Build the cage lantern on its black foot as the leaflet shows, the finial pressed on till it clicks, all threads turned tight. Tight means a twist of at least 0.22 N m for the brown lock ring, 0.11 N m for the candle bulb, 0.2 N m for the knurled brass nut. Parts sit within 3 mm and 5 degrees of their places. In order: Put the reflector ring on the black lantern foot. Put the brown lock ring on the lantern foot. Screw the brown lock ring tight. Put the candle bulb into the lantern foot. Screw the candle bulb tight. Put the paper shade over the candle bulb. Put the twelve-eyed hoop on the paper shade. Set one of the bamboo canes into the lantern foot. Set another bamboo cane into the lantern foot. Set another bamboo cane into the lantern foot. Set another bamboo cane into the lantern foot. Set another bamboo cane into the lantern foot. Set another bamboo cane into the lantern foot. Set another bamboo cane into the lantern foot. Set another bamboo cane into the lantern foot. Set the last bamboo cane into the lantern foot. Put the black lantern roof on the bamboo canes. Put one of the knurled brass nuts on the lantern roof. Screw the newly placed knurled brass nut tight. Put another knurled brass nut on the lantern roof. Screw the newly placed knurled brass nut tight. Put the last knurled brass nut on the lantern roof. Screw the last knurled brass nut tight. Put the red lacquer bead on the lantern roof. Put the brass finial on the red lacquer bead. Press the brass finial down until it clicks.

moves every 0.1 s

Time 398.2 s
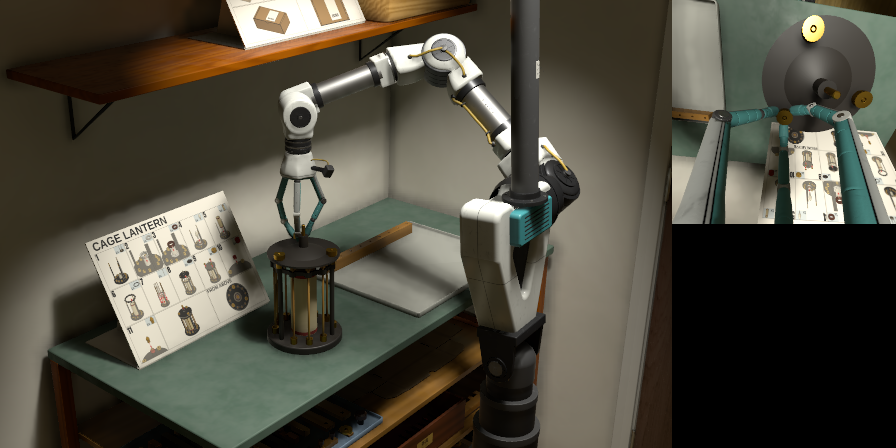C522 R479716760500600500412500453020t500484699i515508700m485508700e562621787

R500499498500455500500t500499500i501501500m499501500
R500499499501439500500t500498499i502501499m499502499
R500500499501430500500t500498500i503501500m499502500
R500499499501427500500t500497500i503502500m497502500
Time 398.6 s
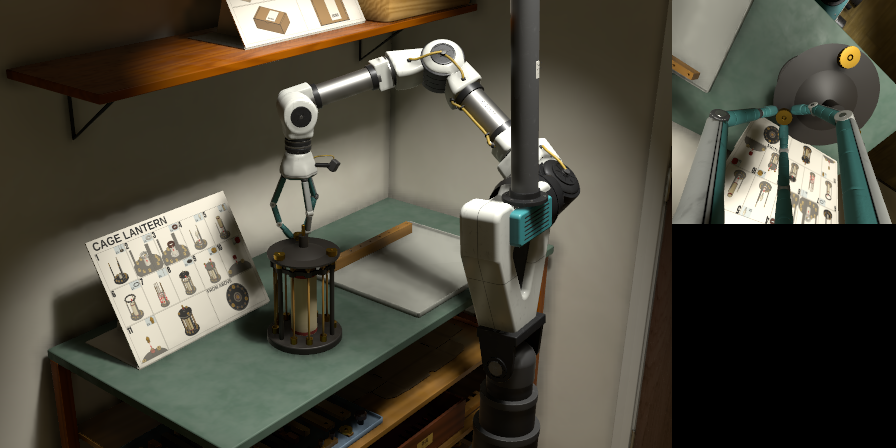C522 R479716760500600500452500412025t500482699i517509699m483510700e561626791

R500499498500426500500m498501500e497520514
R500499499500426500500t500498500
R501499499500425500500
R501499498500425500500t500499500
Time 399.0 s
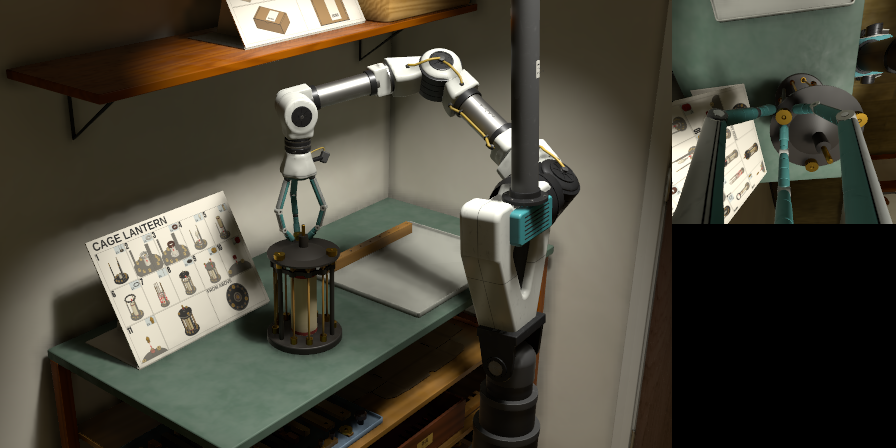C522 R479716760500600500534500406030t500479699i518511700m481511700e561632795

R500499499500425500500e497517509
R500499499501425500500
R500499498501426500500
R501499498501426500500
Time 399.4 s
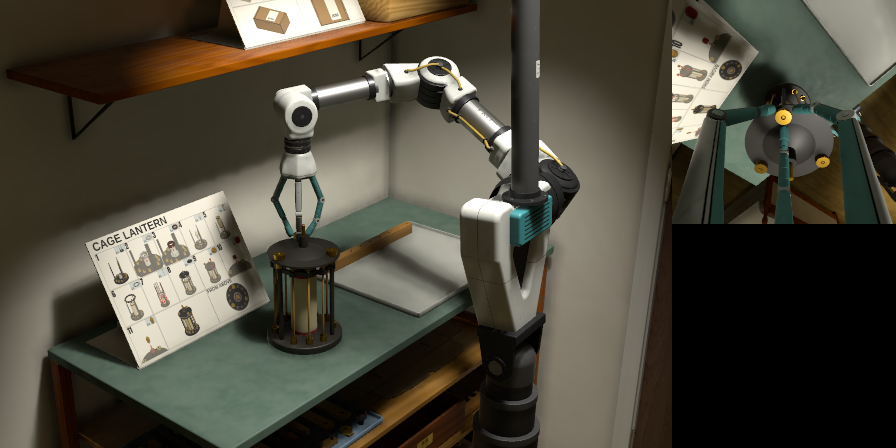C522 R479716760500600500593500463030t500478699i519511700m481511700e560637798

R500499498500426500500
R500499499500425500500
R500499499500425500500e497514505
R500499499500425500500
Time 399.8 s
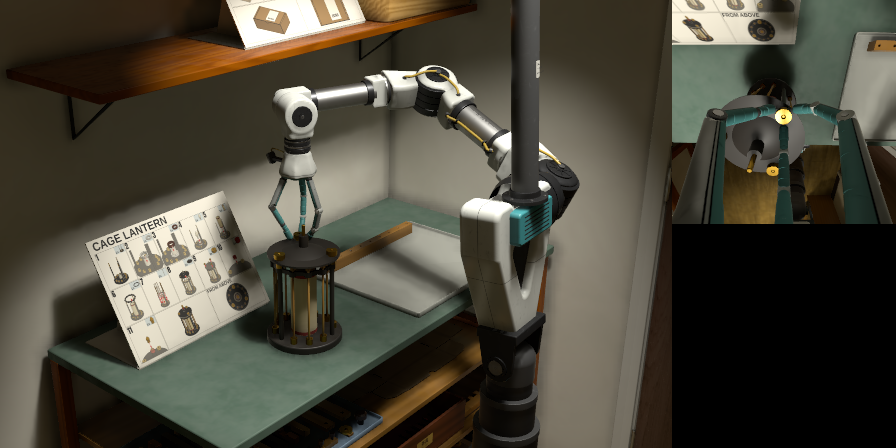C522 R479716760500600500589500545030t500478699i519511700m481511700e559642800

R501499498500426500500
R501499498500426500500
R500499498500426500500e499511504
R500499499500425500500
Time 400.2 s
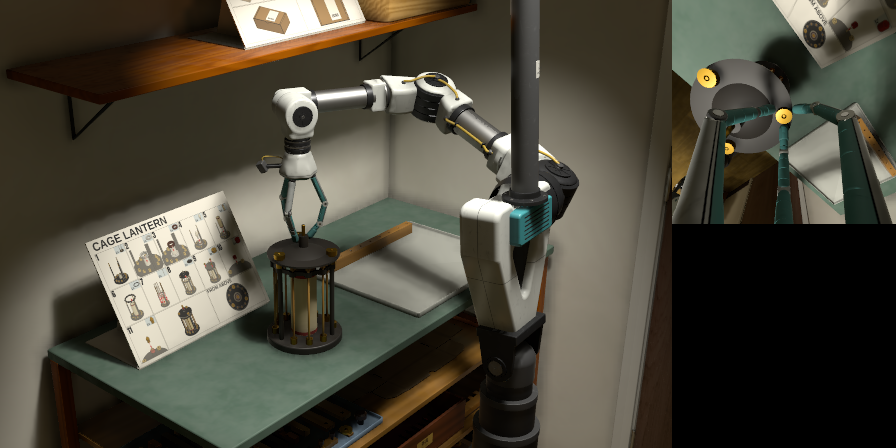C522 R479716760500600500536500593030t500478699i519511700m481511700e558646801

R500499498500425500500
R500499498500425500500
R500499499500425500500
R501499498500425500500e498509502
